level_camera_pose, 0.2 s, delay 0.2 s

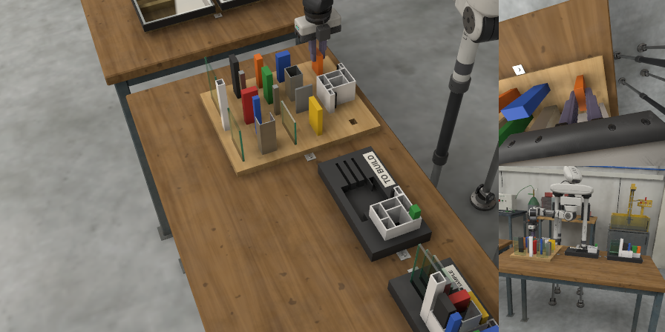R 99 1013 1295, 0 100 1, 94 0 34, 15. Base. Camera 1071, -6 74 67, 100 8 0
R525753574500600501594500534015 B500500500

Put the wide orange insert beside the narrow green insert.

R525751574500600501594500534000
